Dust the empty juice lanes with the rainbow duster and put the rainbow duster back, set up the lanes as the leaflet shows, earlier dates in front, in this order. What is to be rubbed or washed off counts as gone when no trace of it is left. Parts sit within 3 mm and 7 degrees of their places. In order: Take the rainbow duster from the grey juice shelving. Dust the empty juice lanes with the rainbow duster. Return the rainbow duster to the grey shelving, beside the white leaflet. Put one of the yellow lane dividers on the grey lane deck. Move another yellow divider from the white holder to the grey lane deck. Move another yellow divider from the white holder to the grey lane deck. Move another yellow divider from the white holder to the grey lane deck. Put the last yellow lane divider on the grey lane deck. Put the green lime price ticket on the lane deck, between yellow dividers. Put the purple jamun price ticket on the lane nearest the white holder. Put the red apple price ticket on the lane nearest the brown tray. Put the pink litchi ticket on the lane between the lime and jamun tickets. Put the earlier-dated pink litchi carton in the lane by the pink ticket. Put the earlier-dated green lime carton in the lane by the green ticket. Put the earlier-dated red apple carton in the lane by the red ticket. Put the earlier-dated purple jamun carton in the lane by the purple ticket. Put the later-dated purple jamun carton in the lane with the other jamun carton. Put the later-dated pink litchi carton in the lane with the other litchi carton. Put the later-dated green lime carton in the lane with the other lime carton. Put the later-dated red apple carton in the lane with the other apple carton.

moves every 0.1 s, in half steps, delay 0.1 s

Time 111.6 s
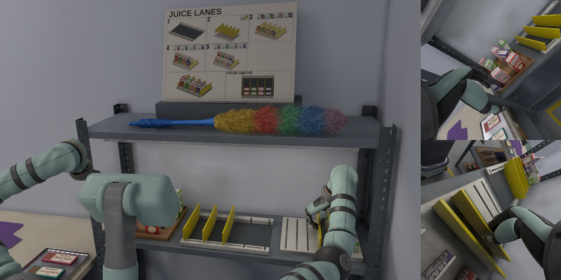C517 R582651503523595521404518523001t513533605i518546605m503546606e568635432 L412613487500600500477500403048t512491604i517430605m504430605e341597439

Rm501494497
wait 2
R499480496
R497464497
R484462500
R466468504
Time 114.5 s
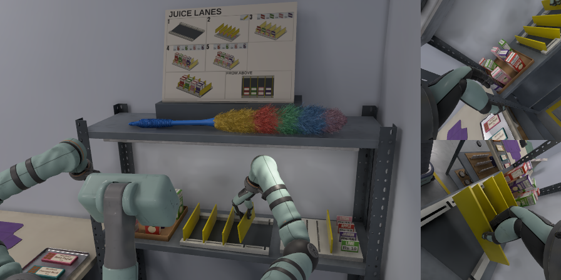C517 R523645511524596517404521521000t513533605i517547605m504545606e553639445 L411613487500600500477500403048t512491604i517430605m504430605e341597438

hold
R499496496497494497500
R499496496496486493500
R497494497498484492500
R497494497499484494500
R500500498
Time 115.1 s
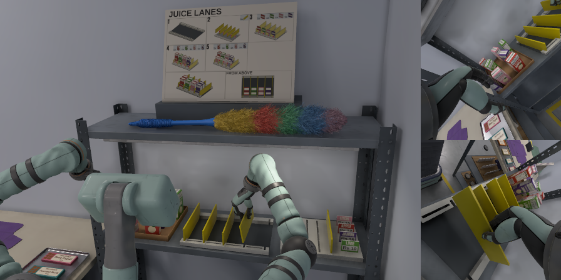C517 R523644511527595517404525513000t513533605i517547605m504545606e552637446 L411613487500600500477500403048t512491604i517430605m504430605e341597438

R501502498
R501504496500498500500
R501504496
R500504498
R498502499498498500500
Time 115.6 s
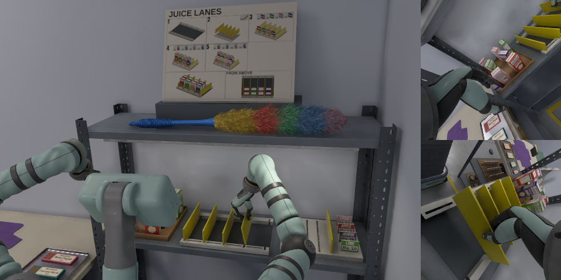C517 R523646511527595518404526508000t513533605i517547605m504545606e551637446 L411613487500600500477500403048t512491604i517430605m504430605e341597438

R497502497
R497502497500498502500
R504504499502498510500t499511496
R512504499503502520500
R514504499504504524500
